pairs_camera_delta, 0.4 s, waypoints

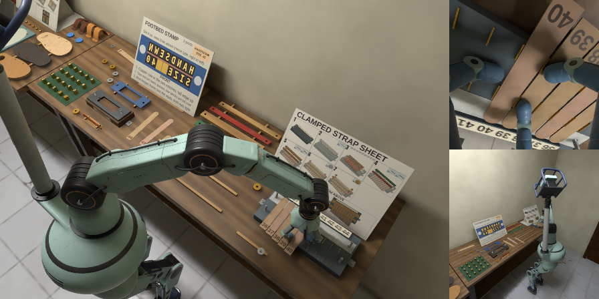R 253 284 1173, -1 62 79, -77 -51 38, 47, tips 0 -32 133, 27 15 133, -27 16 132. Base. Camera 1954, 0 -61 -79

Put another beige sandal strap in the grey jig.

position x=+0 y=-7 z=-9 grip=+1 thumb thumb_x=+0 thumb_y=+0 thumb_z=+0 index index_x=+1 index_y=+0 index_z=+0 middle middle_x=+0 middle_y=+0 middle_z=+0 | base forward=+0 left=+0 turn_left=+0.0
